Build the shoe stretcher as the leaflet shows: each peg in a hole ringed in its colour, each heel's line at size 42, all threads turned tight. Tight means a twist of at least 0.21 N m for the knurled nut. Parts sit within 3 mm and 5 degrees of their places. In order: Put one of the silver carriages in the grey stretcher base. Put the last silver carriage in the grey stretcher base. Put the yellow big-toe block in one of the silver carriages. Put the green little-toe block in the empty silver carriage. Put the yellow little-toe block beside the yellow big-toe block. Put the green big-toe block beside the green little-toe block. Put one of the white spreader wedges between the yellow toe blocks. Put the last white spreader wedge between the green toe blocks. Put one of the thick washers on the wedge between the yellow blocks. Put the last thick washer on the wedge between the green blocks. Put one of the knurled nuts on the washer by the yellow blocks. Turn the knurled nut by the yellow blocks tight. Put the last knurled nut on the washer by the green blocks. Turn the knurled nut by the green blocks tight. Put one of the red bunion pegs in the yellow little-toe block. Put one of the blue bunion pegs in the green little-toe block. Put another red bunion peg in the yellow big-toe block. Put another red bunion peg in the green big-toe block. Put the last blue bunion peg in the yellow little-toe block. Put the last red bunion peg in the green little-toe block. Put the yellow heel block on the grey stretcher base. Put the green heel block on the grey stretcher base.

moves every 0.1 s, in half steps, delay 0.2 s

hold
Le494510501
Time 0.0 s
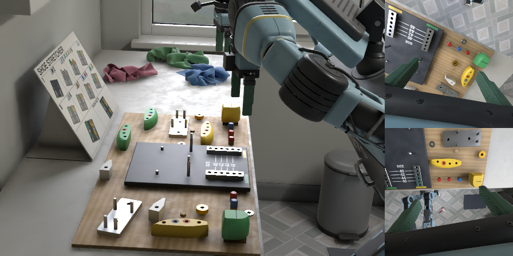C523 R526623670499600500486500599110e591585709 L532625575501600500514500401110e556589503

Le486526503
Le482538503
Le481540508
hold
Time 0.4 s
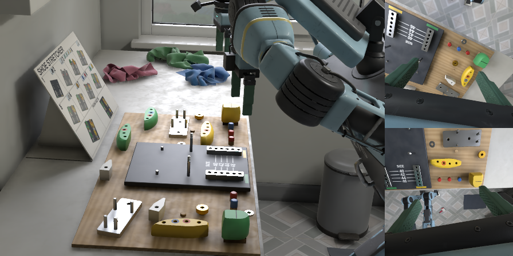C523 R526623670499600500486500599110e591585709 L532625575501600501514500401110e553594504

hold
hold
hold
B503496497
B508490491
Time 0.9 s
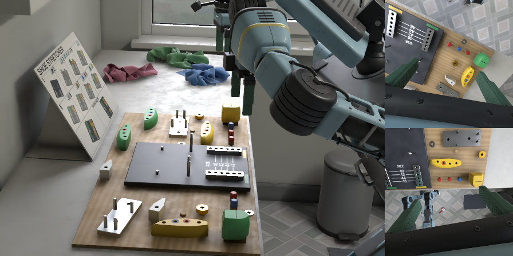C523 R526623670499600500486500599110e591585709 L532625575500600500514500401110e552596505

B515482484
B520476479
B524471475
B526467472
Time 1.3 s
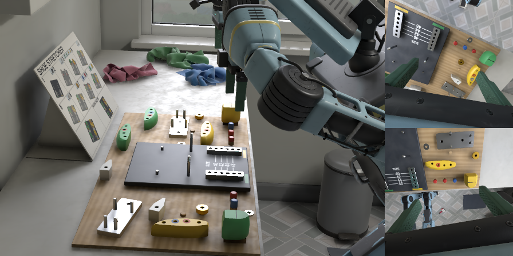C523 R524623680499600500491499600110e590585717 L525625585500600501510500401110e543596514

B527465470
B526466470
B525468472
B522472475
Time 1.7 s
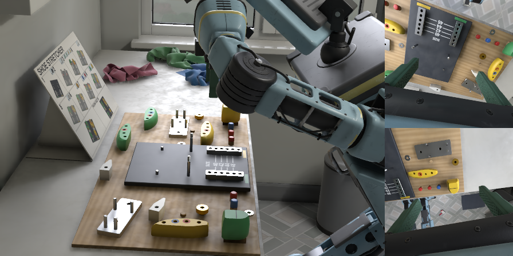C523 R520623704499600500499500600110e589585734 L513625609501600500502500400110e524596536

B519477479
B514483485
B508490492
hold
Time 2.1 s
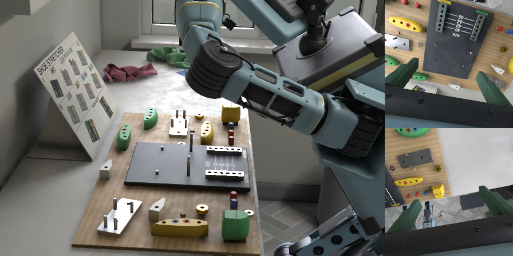C523 R518623719500600500505500600110e589585744 L506625625501600500496500400110e514596550

hold
hold
hold
hold
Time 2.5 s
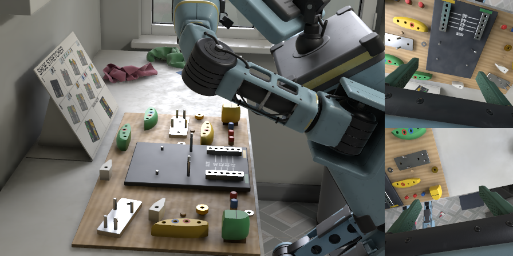C523 R518623721499600500506500600110e589585747 L505625627501600500495500400110e511596554

hold
hold
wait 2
R501502504500502500500
R504502507498506500500
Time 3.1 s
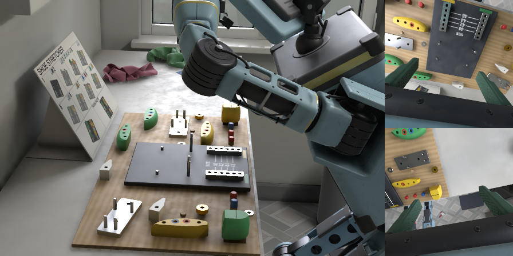C523 R518623721499600500506500600110e589585747 L505625627501600500495500400110e511596554

R506504511498512502500
R507504515498516502500e515508505
R508506519498518500500e517508505
R510508520496520501500e518514509
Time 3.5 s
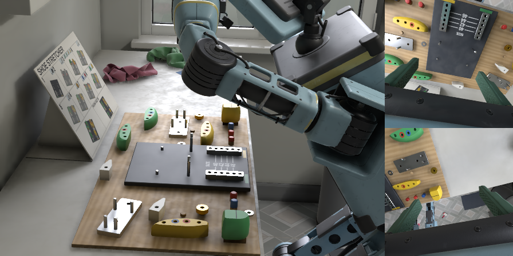C523 R519624724498600499514501599110e591586748 L505625627501600500495500400110e511596554

R511512522496524503500e521520512
R511516524494528503500e523522512
R513518524492530502500e523526512
R513522524492532502500e523530514
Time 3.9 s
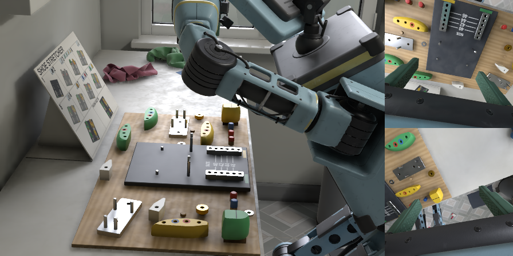C523 R521626728496600496531505595110e595590751 L505625627501600500495500400110e511596554

R512524522492534502500e521534514
R510528520492534500500e519536515
R507532517489536498500e515540513
R505534513487536498500e513544514
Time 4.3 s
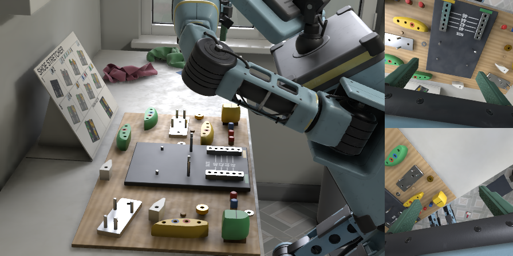C523 R524631733494599491554511584110e600598754 L505625627501600500495500400110e511596554

R504536507487536498500e511548514
R500538502487536498500e505550513
R495540497487534496500e496548511
R490540490489532494500e492546510
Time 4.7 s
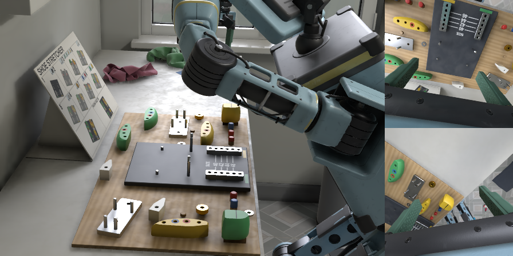C523 R525638735492598484572517567110e602605756 L505625627501600500495500400110e511596554

R486538482489532494500e485548509
R483538475488530492500e477550509
R478538470488528492500e467544507
R472536461488524490500e462544503
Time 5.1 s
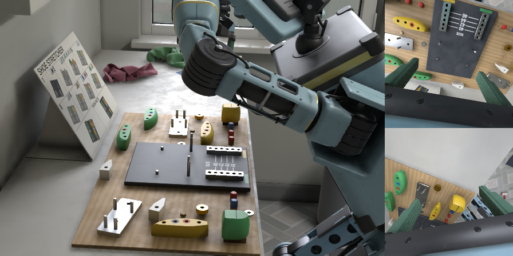C523 R522648732491597476588519543110e599618759 L505625627501600500495500400110e511596554

R468532451488520490500e453542501
R465530446490518490500e447536498 Le502498500
R462526440494514489500e440526497
R460520432496514489500e429518491
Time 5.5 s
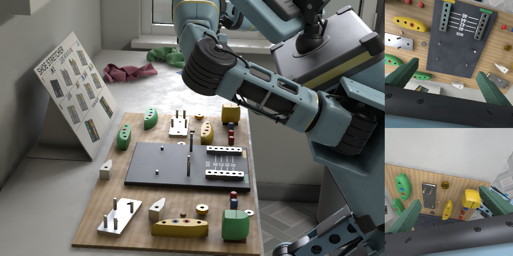C523 R515655723493595469595515527110e590627759 L505625627501600500495500400110e511596554

R463514434498512490500e430512487
R467512437502510491500e436504486
R470506441504510491500e440494485
R473502444509510492500e442486483
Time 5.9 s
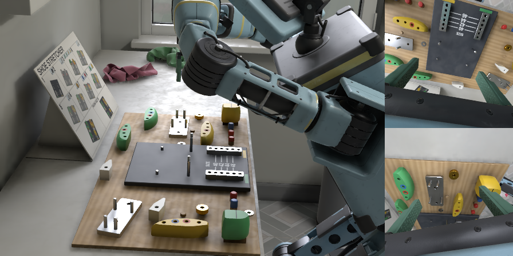C523 R507659709498595469598508517110e575630756 L505625627501600500495500400110e511596554

R475500448511510494500e443482481
R478498451511510496500e447478480
R481498457513510495500e453474481
R485496464514510497500e457470478
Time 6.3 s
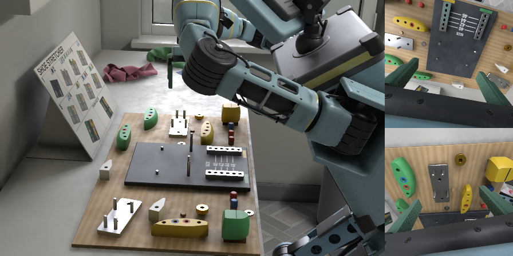C523 R502659698501597475599502511110e565627753 L505625627501600500495500400110e511596554

R486494468514510499500e461466479
R487494474514508499500e467466478 Le500498498
R488494480514508499500e469468478
R491494485515508501500e478468482
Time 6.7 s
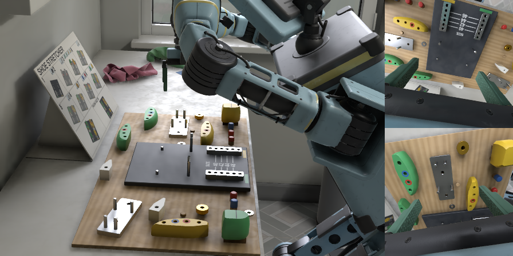C523 R499658691502599485600499504110e556621749 L505625627501600500495500400110e511596554

R491496487513508502500e483472485
R494494489511508502500e485478487
R495494493509506502500e487478486
R495498497508504500500e490486490
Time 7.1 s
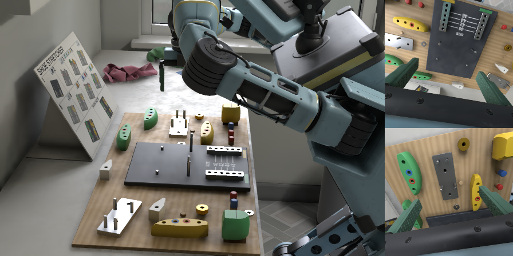C523 R496657687500600496600500496110e549613744 L505625627500600500495500400110e511596554

R498498498506504501500
R498498498
hold
hold
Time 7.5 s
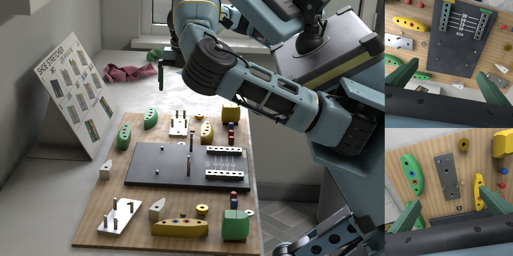C523 R496656687500600500600500494110e548611742 L505625627501600500495500400110e511596554

hold
R500524502500500500462 L487516476500488500462e502494469
R500548502 L474532450500476500500e507484440
R500566500 L461546428500464500500e509488419
R500572498 L457554415500458500500e504510416
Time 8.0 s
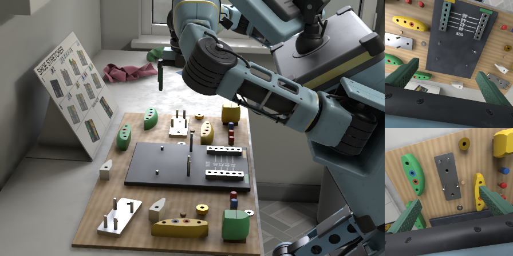C523 R496658687499600500600501494106e548612743 L504627625501600500498500400102e511595552

R500576500 L454558409500456500500e503528412
R500576500 L451560408500456500500e506534415
R502568500 L451560408500454500500e511534418
R502558500 L451560408500454500500
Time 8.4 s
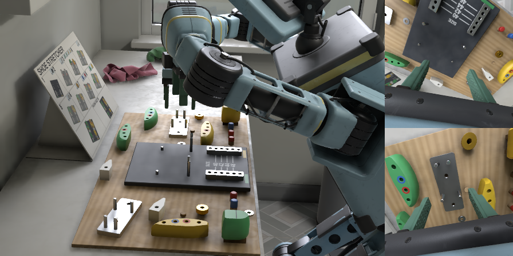C523 R496673687500600500600500494072e547618743 L495638608500600500527500404072e512597534

R500542500e500510502 L453560405500454500500
R500530500 L451560406500454500500
R500514500 L451560408500454500500
L451562408498454500500
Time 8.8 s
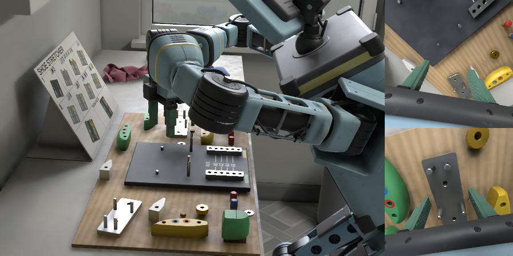C523 R496686687500600500600500494072e547622743 L484651588500600501558500419072e515604517

L451560408498454500500
L454558409500454500500
R500500500 L457554415500458500500
L460550422498462502500
